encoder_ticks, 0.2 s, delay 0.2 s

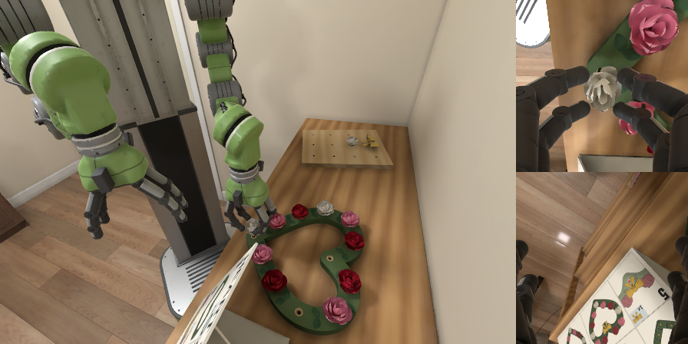R joints -16 -45 96 68 105 164 50, 388 -107 206, 0 1 -100, 31 95 1, 126, tips 18 -74 147, 18 74 147, -18 74 147, -18 -74 147. L joints -16 -35 70 69 48 -131 -78, 400 103 70, -1 0 -100, 78 62 -1, 23, tips 18 20 145, 18 -19 145, -18 -19 145, -18 19 145. Torso joints 735. Base. Camera 773 -41 512, -73 34 -58, 48 87 -8
1862,1532,3137,2823,3248,3919,2613,126,18,-74,147,18,74,147,-18,74,147,-18,-74,147,1861,1649,2839,2833,2588,561,1165,23,18,20,145,18,-19,145,-18,-19,145,-18,19,145,735,0,0,2048

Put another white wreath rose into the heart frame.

1862,1533,3137,2823,3248,3919,2613,126,18,-74,147,18,74,147,-18,74,147,-18,-74,147,1862,1665,2794,2834,2555,613,1131,8,18,17,144,18,-14,144,-18,-13,143,-18,14,143,735,0,0,2048
